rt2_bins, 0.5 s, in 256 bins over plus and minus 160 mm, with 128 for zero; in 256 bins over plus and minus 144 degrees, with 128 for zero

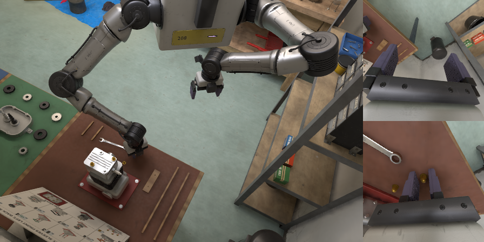R 324 -283 15, 0 0 -100, -31 95 0, 22. L 250 11 319, 0 0 -100, 0 100 0, 94. Base. Camera 877 -327 1164, -50 21 -84, 22 97 12

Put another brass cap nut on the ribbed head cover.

0 128 128 128 128 128 128 255 128 128 128 128 128 128 0 128 128 128
